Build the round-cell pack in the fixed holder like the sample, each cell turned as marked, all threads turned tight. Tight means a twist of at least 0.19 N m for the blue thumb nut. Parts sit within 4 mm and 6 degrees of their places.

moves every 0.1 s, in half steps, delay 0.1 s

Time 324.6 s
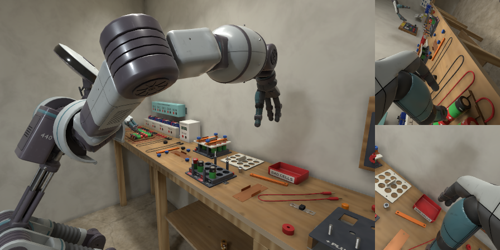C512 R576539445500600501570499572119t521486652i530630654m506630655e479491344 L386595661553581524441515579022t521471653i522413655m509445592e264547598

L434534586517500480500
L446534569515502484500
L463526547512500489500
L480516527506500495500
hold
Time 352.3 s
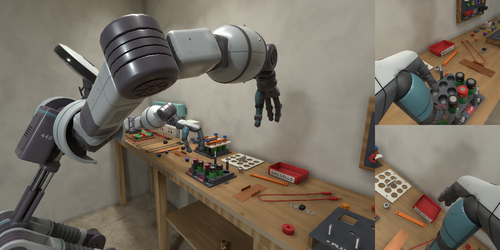C512 R576539445500600501570499572119t521486652i530630654m506630655e479491344 L505583503515591460401511487021t522471653i522413655m509446593e398572604

L435492604518514491500
L435496604517514493500e387480553
L435500604518514494500e384476548
L437502603520514493500e384476541
L437504603518514491500
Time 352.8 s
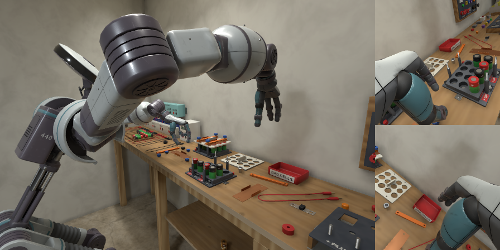C512 R576539445500600501570499572119t521486652i530630654m506630655e479491344 L488582532519595475402520502021t522471653i522413655m509446593e367566618

L435504604518514491500
L435504604517512493500
L437506603518512494500e381480510
L437508603520514493500e379476504
L437508603518514491500e383480496
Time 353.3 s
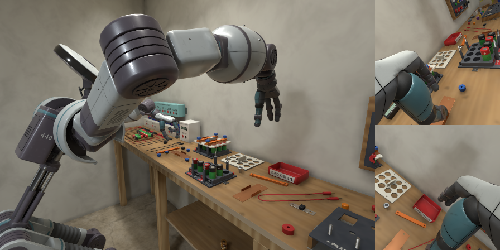C512 R576539445500600501570499572119t521486652i530630654m506630655e479491344 L472584557524596488405525516021t522471653i522413655m509446593e340564622

L434510603518512491500e386484490
L435508604518512491500
L437510603518514491500
L436512602520514493500
L437512603520514493500
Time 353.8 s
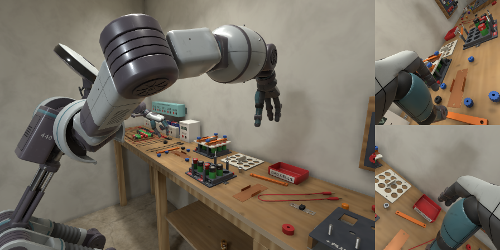C512 R576539445500600501570499572119t521486652i530630654m506630655e479491344 L453586589532595503411529535021t522471653i522413655m509446593e304559618

L437512603520514493500e417482474
L435512604518512491500
L434512603518512491500
L434516603520514493500
L437516603520514493500
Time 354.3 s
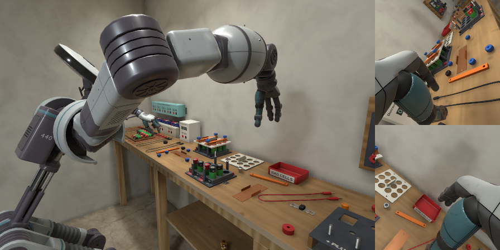C512 R576539445500600501570499572119t521486652i530630654m506630655e479491344 L437589614540591513418529549021t522471653i522413655m509446593e287557612

L437514603520512493500e456486478
L435514604518512491500
L435514604518514491500
L434518603520514493500
L435518604521512492500
